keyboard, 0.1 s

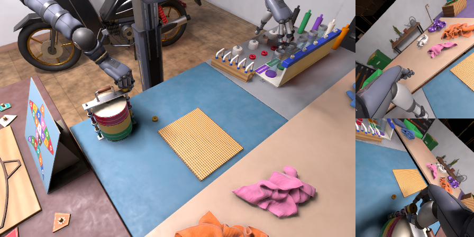R -207 588 664, 0 100 0, 96 0 -29, 17, tips 17 24 124, 15 68 125, 7 45 69, -10 42 62, -22 41 56. L 341 425 747, 0 100 0, -56 0 83, 96, tips 15 12 123, 21 -106 124, 4 -106 125, -13 -107 122, -28 -104 102. Base. Camera 818, 1 76 65, 100 -1 0

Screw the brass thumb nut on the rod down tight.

R> thumb -6 2 0 index 6 -2 0
